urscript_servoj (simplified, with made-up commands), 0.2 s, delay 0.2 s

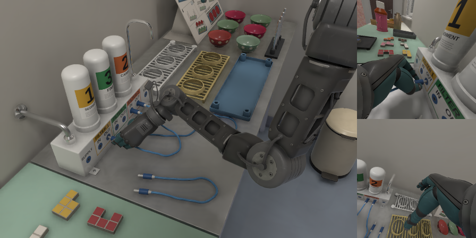R joints 78 25 -68 123 46 -116 94, 461 -33 406, 8 5 -100, 96 -26 7, 96, tips 15 -12 123, 21 106 124, 4 106 125, -13 107 122. L joints 4 22 -28 96 -35 -76 142, 551 302 54, 72 0 -70, 0 -100 0, 3, tips 16 -34 124, 16 -59 125, 6 -45 62, -10 -42 56. Torso joints 449. Base. Camera 94 859 737, 31 -69 -65, -91 -41 0
right: servoj([1.3630, 0.4384, -1.1809, 2.1424, 0.7971, -2.0172, 1.6411])
right: rq_move(0)
right: set_thumb([0.015, -0.012, 0.123])
right: set_index([0.021, 0.106, 0.124])
right: set_middle([0.004, 0.106, 0.125])
right: set_ring([-0.013, 0.107, 0.122])
left: servoj([0.0612, 0.3754, -0.4883, 1.6682, -0.6082, -1.3265, 2.4812])
left: rq_move(247)
left: set_thumb([0.016, -0.034, 0.124])
left: set_index([0.016, -0.059, 0.125])
left: set_middle([0.006, -0.045, 0.062])
left: set_ring([-0.010, -0.042, 0.056])
set_torso([0.449])
set_base([0.000, 0.000, 0.0000])

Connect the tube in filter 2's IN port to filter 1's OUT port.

right: servoj([1.3635, 0.4392, -1.1808, 2.1409, 0.7966, -2.0156, 1.6392])
left: servoj([0.0879, 0.3609, -0.4870, 1.6384, -0.6050, -1.3205, 2.4718])
left: rq_move(255)
left: set_thumb([0.017, -0.053, 0.117])
left: set_index([0.019, -0.040, 0.117])
left: set_middle([0.006, -0.045, 0.063])
left: set_ring([-0.011, -0.043, 0.056])
set_base([0.000, 0.000, -0.0001])
